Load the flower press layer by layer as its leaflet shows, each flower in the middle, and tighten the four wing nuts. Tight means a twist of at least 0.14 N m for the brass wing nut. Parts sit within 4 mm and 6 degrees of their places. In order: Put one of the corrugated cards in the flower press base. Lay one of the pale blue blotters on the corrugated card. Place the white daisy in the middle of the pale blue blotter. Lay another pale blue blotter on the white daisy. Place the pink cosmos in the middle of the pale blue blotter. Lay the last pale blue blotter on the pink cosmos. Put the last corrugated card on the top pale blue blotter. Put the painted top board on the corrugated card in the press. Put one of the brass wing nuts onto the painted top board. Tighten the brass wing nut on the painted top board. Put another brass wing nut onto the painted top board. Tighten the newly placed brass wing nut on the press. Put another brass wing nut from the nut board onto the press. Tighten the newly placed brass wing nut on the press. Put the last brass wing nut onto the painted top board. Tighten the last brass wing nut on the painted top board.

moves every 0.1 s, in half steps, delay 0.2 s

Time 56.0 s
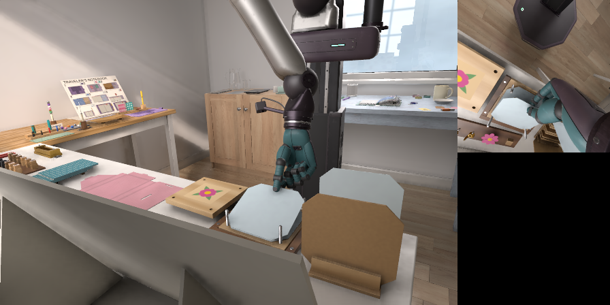C518 R521569388451554432541583537000t516540624i517552625m506545564r490542558l478541552e494442421

R502508504t501506498i500493497
hold
hold
hold
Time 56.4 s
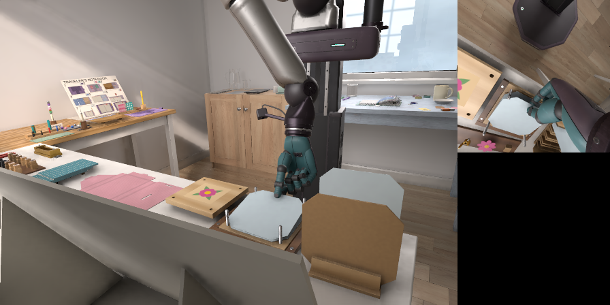C518 R522571389451555432541583537000t516540624i517552625m506545564r490542558l478541552e493445421

Rt501503499i501497499
Rt500499500i500499500
Rt500498500i500502500
Rt500496500i499503500
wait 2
Ri500502500m500500502r500498503l500500502
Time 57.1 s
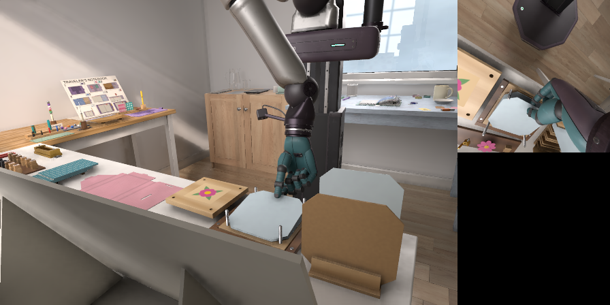C518 R522572389451555432541583537000t515538624i516554625m506545564r490542558l478541552e493445421

Rt500499500i500502500m500497505r500497504l500500503
R501498503i500502500m500499504r500497504l501498505
R502500504r500500505l500499503
R507500512m500500502
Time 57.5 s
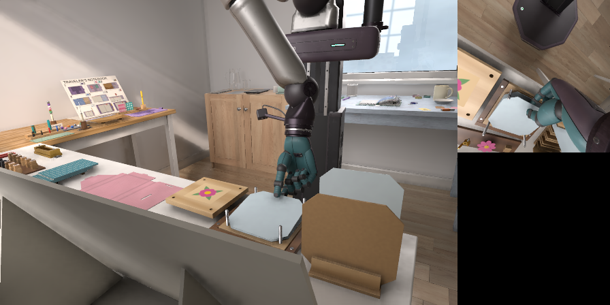C518 R522572389451555432541583537000t515536624i516557625m506544567r490540560l478541554e493445421

R515500522m500500502r500501503l500500502
R519498529501496503500m500500502
R522492536502488504500m500500502
R516480530506472513500t500487500i499513500m500500502
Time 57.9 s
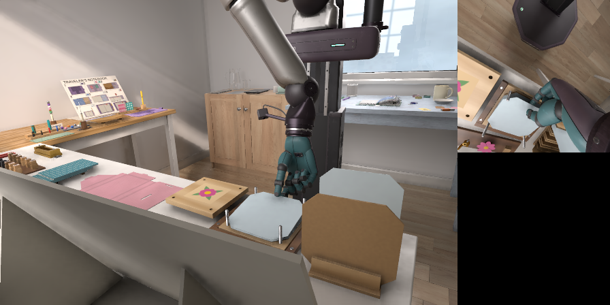C518 R522572390451555432541583537000t515535624i516558625m507543570r490540565l478540557e493446421

R503462517513450523500t500476500i499525500m500500502l500499501
R486448496517430535500t500476500i499524500m500500502e581408443
R469440477522414543500e605388440
R458444462524406547500e616392445
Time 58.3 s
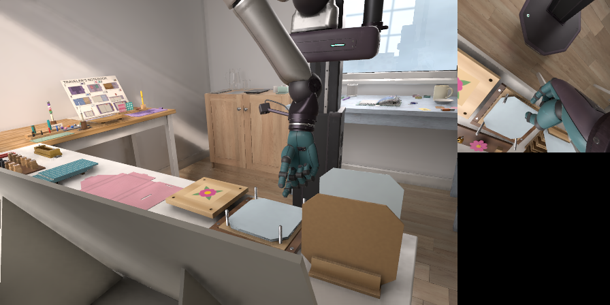C518 R525568394460554426526584548026t515519624i515576626m507543573r490540566l478539559e499439416

R450450452526402548500e614406455
R445460445524404547500i500501500e606428462
R443468441524404547500
R441474437524404547500
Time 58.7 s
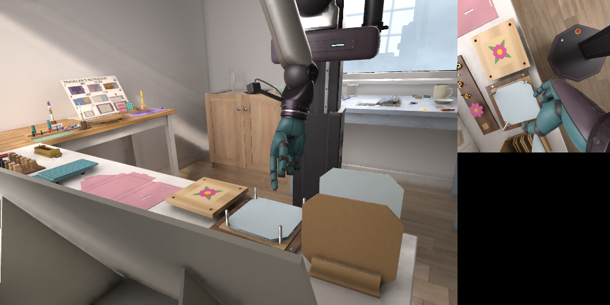C518 R521560389484557420481578559040t515509624i515585625m507543574r490540566l478539559e512426409

R441480437526404548500
R440486434526402548500
R440490431525400550500
R441494430525400550500e545512475
